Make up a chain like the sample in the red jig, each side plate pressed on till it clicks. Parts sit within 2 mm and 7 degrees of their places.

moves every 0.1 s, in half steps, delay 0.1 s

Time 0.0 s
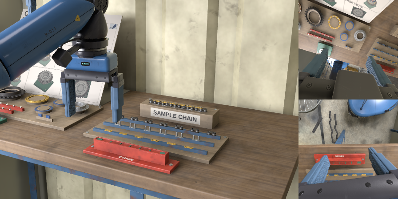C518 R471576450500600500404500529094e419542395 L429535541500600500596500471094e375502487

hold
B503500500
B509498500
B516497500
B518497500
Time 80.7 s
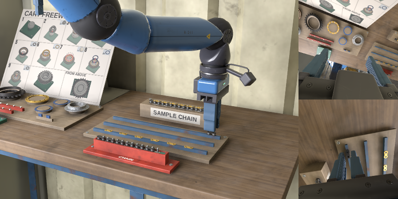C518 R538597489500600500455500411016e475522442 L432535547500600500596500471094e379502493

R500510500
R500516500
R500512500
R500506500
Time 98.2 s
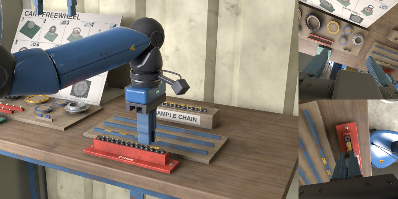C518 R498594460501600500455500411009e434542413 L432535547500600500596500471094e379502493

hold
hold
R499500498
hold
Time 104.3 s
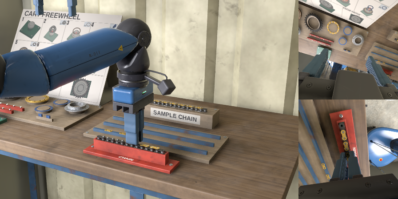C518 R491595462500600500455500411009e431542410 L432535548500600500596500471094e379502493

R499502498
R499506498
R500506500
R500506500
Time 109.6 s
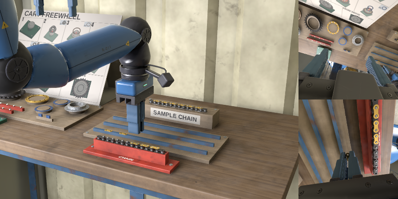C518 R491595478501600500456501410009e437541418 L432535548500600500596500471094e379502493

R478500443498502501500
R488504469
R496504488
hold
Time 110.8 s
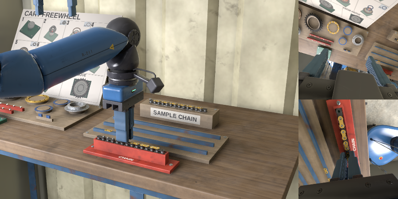C518 R486595465500600500455500411009e429542409 L432535547500600500596500471094e379502493

hold
R497502500
R498506501
R500508500
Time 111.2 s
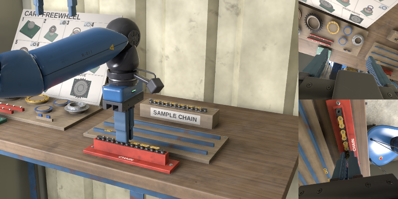C518 R485595465500600500455500411009e429542409 L432535547500600500596500471094e379502493

hold
R499502498
hold
hold
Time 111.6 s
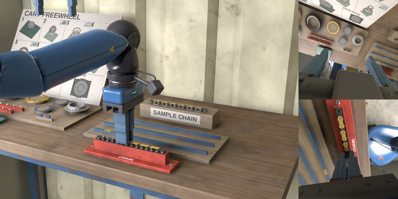C518 R486596465501600500455500411009e429542409 L432535548500600500596500471094e379502493

hold
R500498500
R500496500
hold
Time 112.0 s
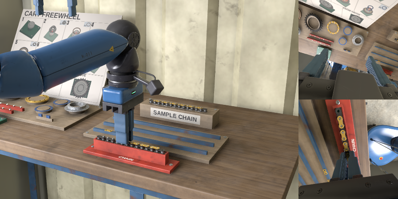C518 R485596465500600500455500411009e429542409 L432535547500600500596500471094e379502493

hold
R500502500
R500504500
hold
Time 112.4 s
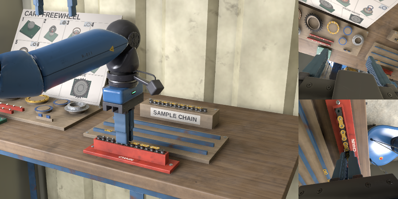C518 R486596465500600500455500411009e429542409 L432535547500600500596500471094e379502493

hold
hold
hold
R499500498500500500508
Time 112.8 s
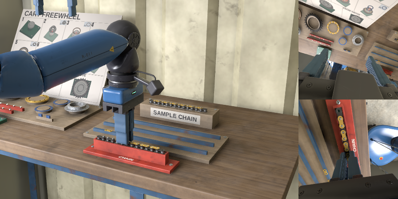C518 R486596465500600500455500411009e429542409 L432535548500600500596500471094e379502493

hold
hold
hold
hold
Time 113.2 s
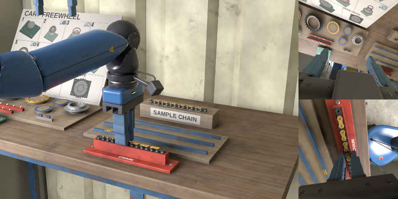C518 R485596465500600500455500411017e429542409 L432535547500600500596500471094e379502493

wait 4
R500486500
R499476506
R495486539
R490504574
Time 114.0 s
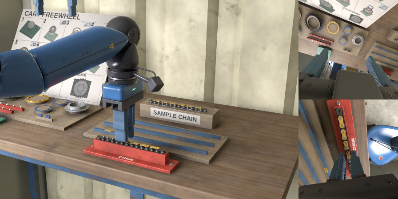C518 R485593466501600500455500411017e429542409 L432535547500600500596500471094e379502493

R489518596
R489528596
R491524569
R494514538
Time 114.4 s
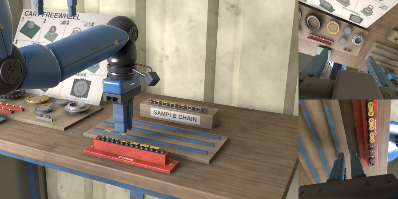C518 R483597484501600499455500411017e437541420 L432535548500600500596500471094e379502493

R497506512
hold
hold
R500500500
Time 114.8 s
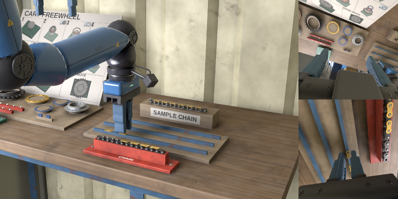C518 R483599489500600500455500411017e438540423 L432535547500600500596500471094e379502493

hold
R500508500
R500514500
R499512498
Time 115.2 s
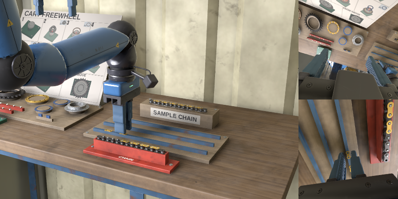C518 R483600489500600500455500411017e438540423 L432535548500600500596500471094e379502493

R500506500
hold
R500500500
R500500500500500500491
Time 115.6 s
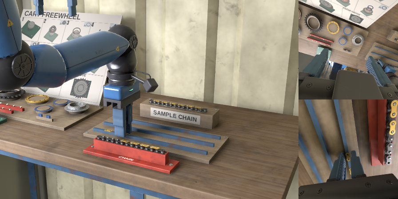C518 R483602489500600500455500411017e438540423 L432535547500600500596500471094e379502493

hold
hold
hold
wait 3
R499500498500500500497
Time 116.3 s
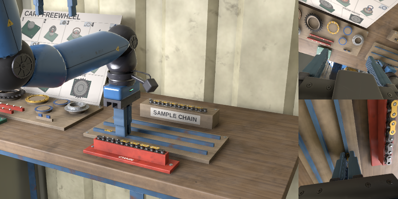C518 R483602489500600500455500411009e438540423 L432535548500600500596500471094e379502493

R499500498500500500505
hold
R500498500
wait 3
R500486500
R499472493
R496468465
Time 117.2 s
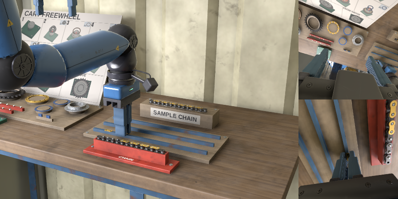C518 R483600489500600500455500411009e438540423 L432535548500600500596500471094e379502493

R491470433
R489478415
R490490413
R492500438
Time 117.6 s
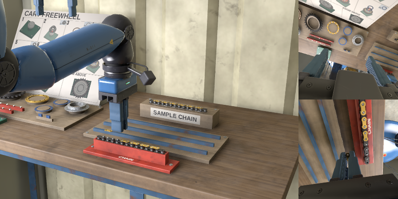C518 R481594477500600500455501411009e432542413 L432535548500600500596500471094e379502493

R495504468
R499504488
hold
hold
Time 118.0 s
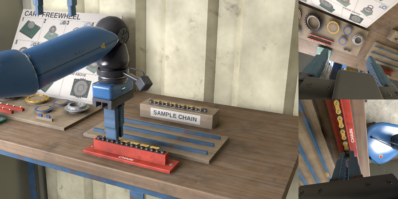C518 R480594468500600500455500411009e428542407 L432535547500600500596500471094e379502493

hold
R500502497
R500506497
R500508500
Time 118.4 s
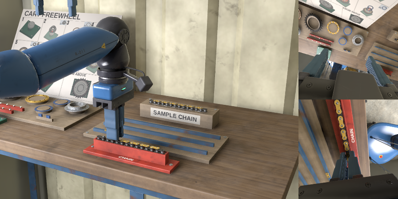C518 R480595468500600500455500411009e428542407 L432535548500600500596500471094e379502493

R500506500
hold
hold
hold
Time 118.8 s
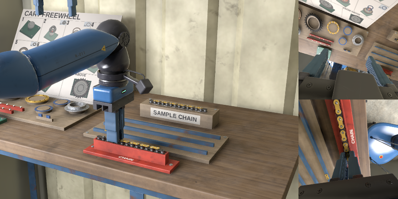C518 R480596468500600500455500411009e428542407 L432535548500600500596500471094e379502493

R500500500500500500510
R500500500500500500507
hold
hold
hold
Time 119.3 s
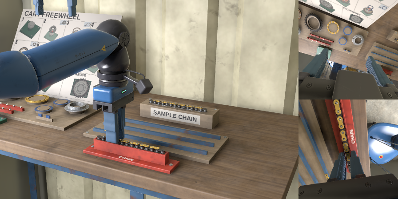C518 R480596468500600500455500411016e428542407 L432535547500600500596500471094e379502493

hold
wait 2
R499486498
R498474504
R493482526
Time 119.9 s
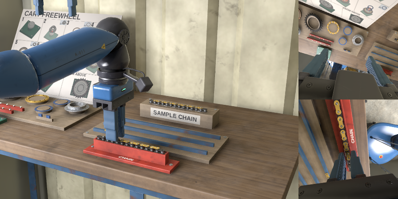C518 R480594468500600500455500411016e428542407 L432535547500600500596500471094e379502493

R485498552
R479510573
R478516581
R478520579
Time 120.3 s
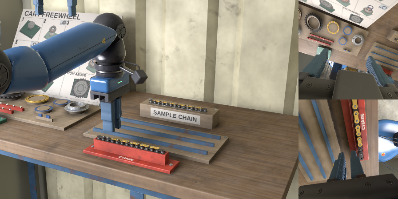C518 R476594480501600500455500411016e432542413 L432535547500600500596500471094e379502493

R481522569
R486518547
R491510525
R497504510
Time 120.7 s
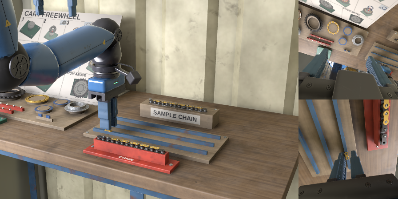C518 R473599493501600499455500411016e436541422 L432535548500600500596500471094e379502493

hold
hold
hold
R500508500
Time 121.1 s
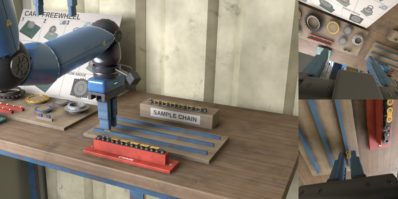C518 R473599494500600500455500411016e436541423 L432535547500600500596500471094e379502493

R500516500
R500512500500498500500
R500506500
hold
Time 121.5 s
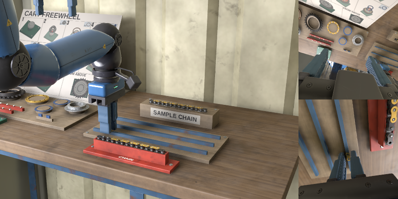C518 R473602494500600500456500410016e436541423 L432535548500600500596500471094e379502493

hold
R500500500500500500492
hold
hold
R499498498
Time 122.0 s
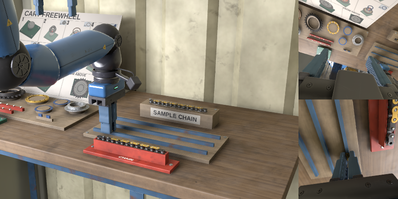C518 R473602494500600500456500410009e436541423 L432535548500600500596500471094e379502493

hold
R500500500500500500497
R500500500500500500505
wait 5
R500486500
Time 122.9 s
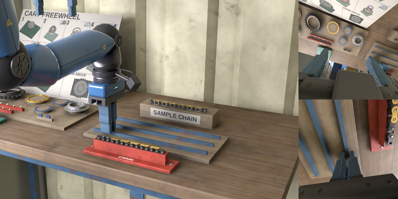C518 R473602494500600500456500410009e436541423 L432535547500600500596500471094e379502493

R499472493
R503466462
R506468427
R505480407
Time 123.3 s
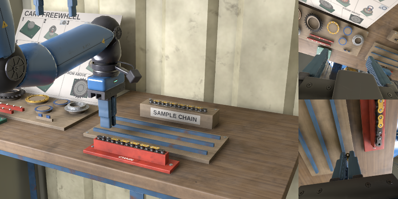C518 R474596489500600500456500410009e435541420 L432535548500600500596500471094e379502493

R505490407500502500500
R502500432
R501504463
R502504486
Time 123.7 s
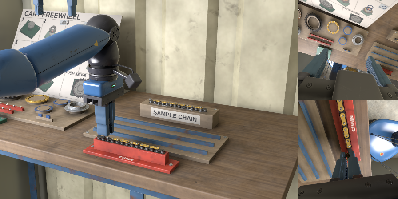C518 R474594471500600501455501411009e428542407 L432535547500600500596500471094e379502493

hold
hold
hold
R499502498
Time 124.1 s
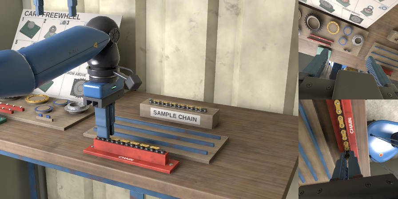C518 R474595471500600500455500411009e427542406 L432535548500600500596500471094e379502494

R500506500
R500506500
R500504500
R500504500
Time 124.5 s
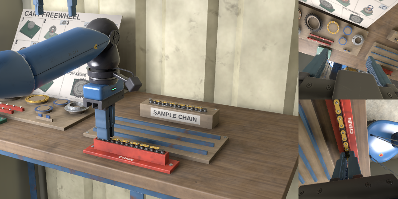C518 R474596471500600500455500411009e427542406 L432535547500600500596500471094e379502493

hold
hold
hold
R500500500500500500510
R500500500500500500507
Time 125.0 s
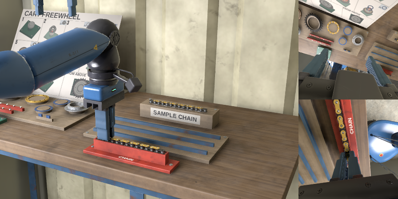C518 R474596471500600500455500411009e427542406 L432535547500600500596500471094e379502493

hold
hold
hold
hold
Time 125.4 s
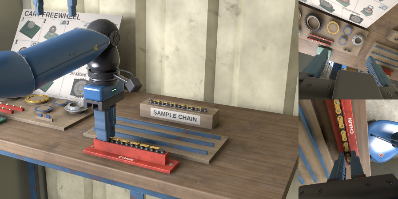C518 R474596471500600500455500411016e427542406 L432535547500600500596500471094e379502493

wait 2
R499492498
R499488498500500500492
R500492500
hold
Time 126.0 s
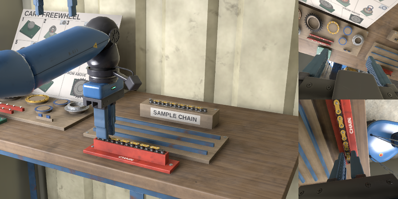C518 R474595471500600500455500411016e427542406 L432535547500600500596500471094e379502493

hold
hold
R500502500
R500506500
R500510500
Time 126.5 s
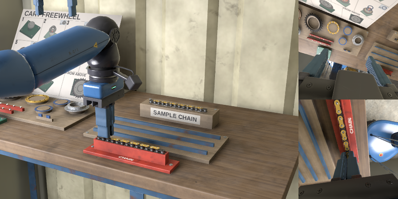C518 R474595471500600500455500411006e427542406 L432535547500600500596500471094e379502493

R499512498
R499516498
R499522498
hold
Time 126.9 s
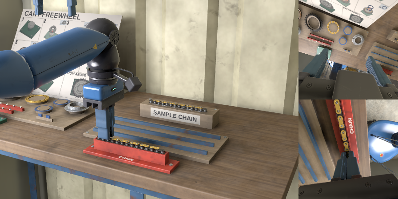C518 R474596471501600501455501411006e427542406 L432535547500600500596500471094e379502493

hold
hold
R499508498
R499496498
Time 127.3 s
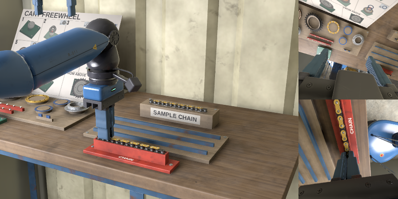C518 R474596471501600501455501411006e427542406 L432535547500600500596500471094e379502493

R499488498
R503486498
R521494488
R538500480
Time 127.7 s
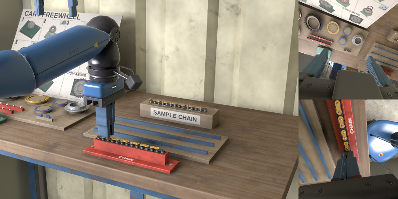C518 R475594471500600500455500411006e427542406 L432535548500600500596500471094e379502494

R527506486
R509510495
R502512499
R500512500
